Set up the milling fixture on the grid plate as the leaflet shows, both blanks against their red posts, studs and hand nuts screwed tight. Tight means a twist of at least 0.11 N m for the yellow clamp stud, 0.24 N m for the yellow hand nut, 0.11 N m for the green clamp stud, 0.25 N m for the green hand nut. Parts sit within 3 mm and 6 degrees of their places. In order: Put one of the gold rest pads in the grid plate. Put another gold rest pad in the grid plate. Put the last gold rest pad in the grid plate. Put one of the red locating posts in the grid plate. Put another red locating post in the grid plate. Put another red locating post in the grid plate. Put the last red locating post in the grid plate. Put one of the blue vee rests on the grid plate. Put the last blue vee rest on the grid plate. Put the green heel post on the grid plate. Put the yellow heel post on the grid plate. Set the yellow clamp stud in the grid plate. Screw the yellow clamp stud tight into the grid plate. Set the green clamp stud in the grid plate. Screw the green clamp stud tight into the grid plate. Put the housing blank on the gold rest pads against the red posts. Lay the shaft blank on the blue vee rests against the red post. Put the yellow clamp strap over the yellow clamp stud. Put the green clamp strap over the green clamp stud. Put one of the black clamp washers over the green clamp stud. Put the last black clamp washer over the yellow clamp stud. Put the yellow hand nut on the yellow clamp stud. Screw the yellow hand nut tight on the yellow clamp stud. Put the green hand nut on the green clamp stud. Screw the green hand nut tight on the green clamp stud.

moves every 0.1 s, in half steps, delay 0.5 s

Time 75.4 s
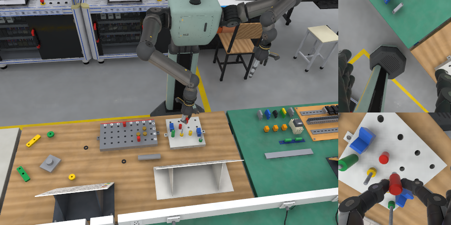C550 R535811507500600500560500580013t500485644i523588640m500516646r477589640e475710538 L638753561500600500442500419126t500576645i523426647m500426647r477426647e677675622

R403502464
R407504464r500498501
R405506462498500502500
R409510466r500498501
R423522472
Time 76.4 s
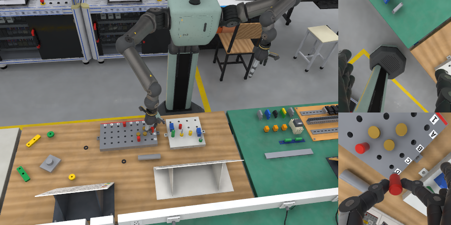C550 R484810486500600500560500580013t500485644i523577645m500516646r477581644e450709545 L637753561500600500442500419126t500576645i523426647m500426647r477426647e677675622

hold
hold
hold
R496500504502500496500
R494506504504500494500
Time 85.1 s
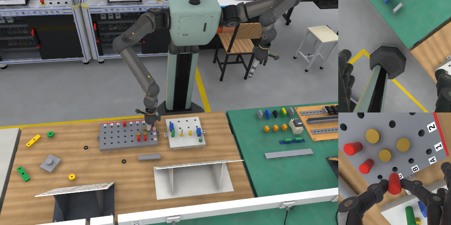C550 R485819494500600500528500596013t500484644i523578645m500515646r477578645e447710546 L637753561500600500442500419126t500576645i523426647m500426647r477426647e677675622

R500502504
R500506506
R498508506
R498508504
R498510502
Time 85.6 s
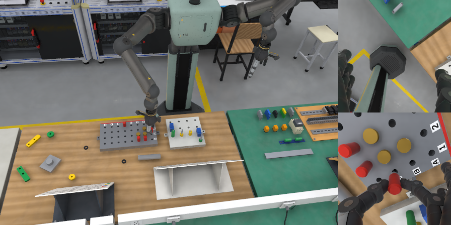C550 R485821494500600500528500596013t500484644i523578645m500515646r477578645e447711546 L637753561500600500442500419126t500576645i523426647m500426647r477426647e677675622

R500510500
R500508502
R500508502e508504496
R500510502e510500494
R500508502e508506496
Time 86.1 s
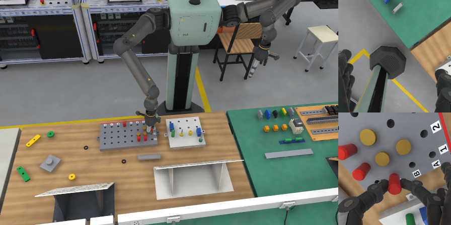C550 R485823495500600500528500596013t500484644i523578645m500515646r477578645e447713546 L637753561500600500442500419126t500576645i523426647m500426647r477426647e677675622

R500504502e504506496
hold
hold
hold
R498500502t500518492m500472486
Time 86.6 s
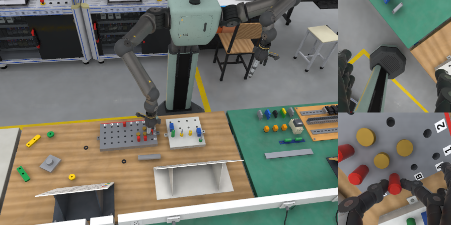C550 R485826495500600500528500596013t500484644i523578645m500515646r477578645e449714545 L637753561500600500442500419126t500576645i523426647m500426647r477426647e677674622

Rt500508497m500488495
Rt500499500m500500501
Rm500501500
Rt500499500
hold
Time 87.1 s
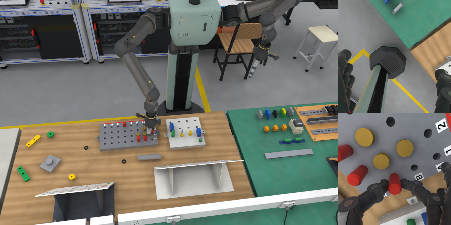C550 R485827495500600500528500596013t500484644i523578645m500515646r477578645e449714545 L637753561500600500442500419126t500576645i523426647m500426647r477426647e677674622

R500498502t500498500m500501500
Rt500496500m500504500
Rt500496500
Ri500506497r500506497
Ri500514492m500502500r500514492
Ri500516491m500502500r500519489
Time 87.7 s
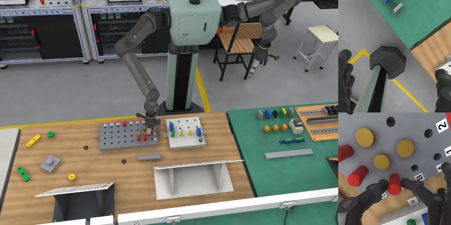C550 R485827495500600500528500596018t500481644i523578645m500517646r477578645e449714545 L637753561500600500442500419126t500576645i523426647m500426647r477426647e677674622

Rt500499500i500515490
Ri500511491r500511492
R500496502t500499501i500508494r500507494
R500476502
R500454504500502500500t500499500i500503498m500501500
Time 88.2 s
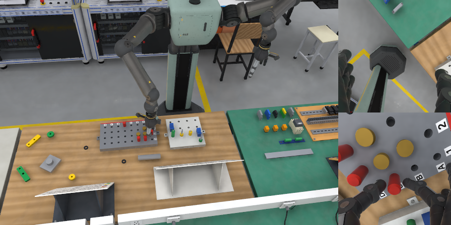C550 R485827495500600500528500596026t500477644i523587641m500521646r477587641e449714545 L637753561500600500442500419126t500576645i523426647m500426647r477426647e677674622

R516452510500518500500t500499500i500501499r500504497
R536462515500540500500m500501500
R552476523502558500500t500498500m500501500r500502498
R561486525502566500500i500503497m500501500r500501499e522504490
R565494527500570500500t500498500m500502500
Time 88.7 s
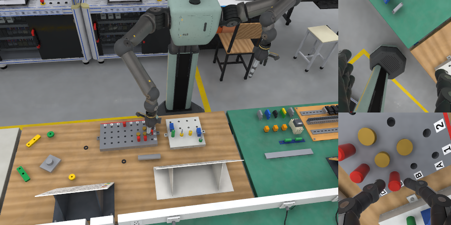C550 R485824495500600500529500596028t500476645i523602630m500522646r477600632e448713545 L637753561500600500442500419126t500576645i523426647m500426647r477426647e677674622

R567494527500572500500i500504496
R565498527500572500500t500498500m500502500
R565504527500570498500
R552514523500556498500i500504496
R536522517502542500500i500504496m500501500
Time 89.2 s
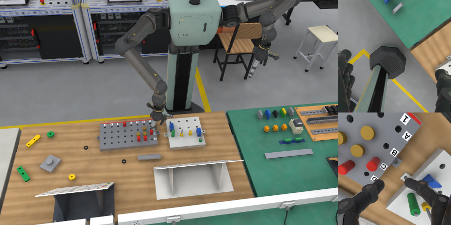C550 R499816500500600500573500568032t500474645i523600631m500524646r477603629e451712544 L637754561500600500442500419126t500576645i523426647m500426647r477426647e676675622

R520518510502524500500
hold
hold
hold
R498520502498500498500e508504496
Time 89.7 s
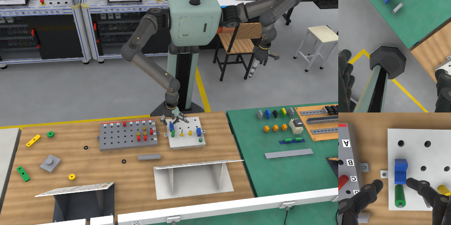C550 R514818505499600500598501521036t500472645i523600632m500526646r477603629e457717542 L637753561500600500442500419126t500576645i523426647m500426647r477426647e676675622

R500542500t500502500i500503497m500499500e510520498
R500546500t500505500m500495500e512528498
R496538500t500509500m500492500
R498518500t500511500i500503497m500489500
Rt500506500m500495500
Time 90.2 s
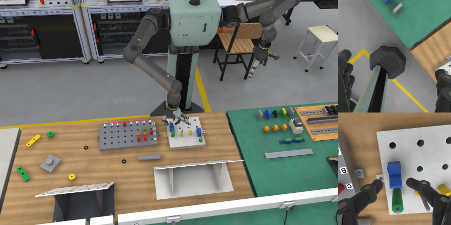C550 R516820506500600500599500514036t500472645i523600632m500526646r477603629e459719541 L637753561500600500442500419126t500576645i523426647m500426647r477426647e677675622

Rt500505498i500502498m500492497r500498502
Rt500512494i500499500m500479490r500494505
Rt500520490i500497502m500468483
Rt500521490i500495504r500494505
R498494502t500522490i500496503m500468484r500494505
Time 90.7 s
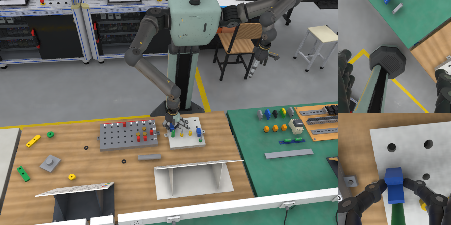C550 R516830505500600500599500514021t500480645i523599632m500519647r477603629e461724541 L637753561500600500442500419126t500576645i523426647m500426647r477426647e677675622

R498480502i500498502r500494505
R498462502t500521491i500498501r500493505
R496436502
R488418502i500498501
R454432501i500496503r500498501
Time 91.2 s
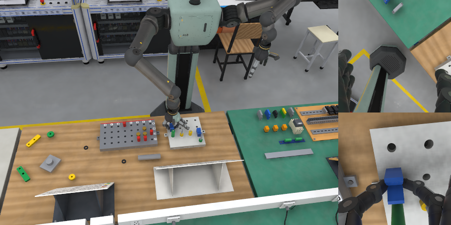C550 R516830505500600500599500514018t500482644i523592638m500517646r477596634e461724541 L637753561500600500442500419126t500576645i523426647m500426647r477426647e677675622

R414460500e437472525
R394480500i500497502r500497502e429480533
R390486498i500502499r500496502e431488535 Le498498494
R390490500e433494539
R392488498e441492539
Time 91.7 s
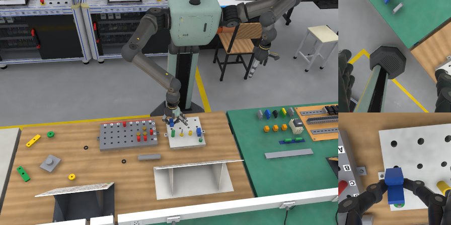C550 R514815505500600499599500514017t500482644i523589640m500517646r477589640e457717541 L637753561500600500442500419126t500576645i523426647m500426647r477426647e677675622

R390492500500500502500r500498501e443496541
R390490498r500497501e449496541
R388496500e453500541
R390496498r500497501e459500539
R390500498r500497501e465502535
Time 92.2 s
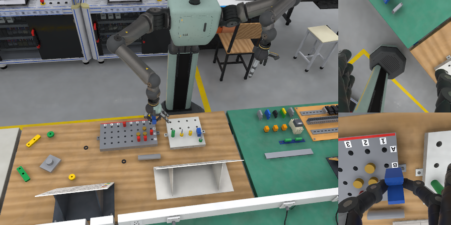C550 R485811505501600500599499514017t500482644i523587642m500517646r477584643e438712551 L637753561500600500442500419126t500576645i523426647m500426647r477426647e677675622

R394502500e475504529
R392504500e477502526
R392504500
R394502498
R394508500500498502500
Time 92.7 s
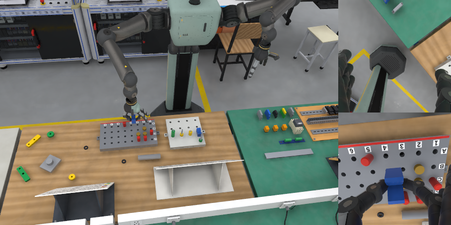C550 R456811505501600500599499514017t500482644i523588641m500517646r477580644e423712563 L637753561500600500442500419126t500576645i523426647m500426647r477426647e677675622

R408518500
R428530501
R460540501
R488544502
R502526502
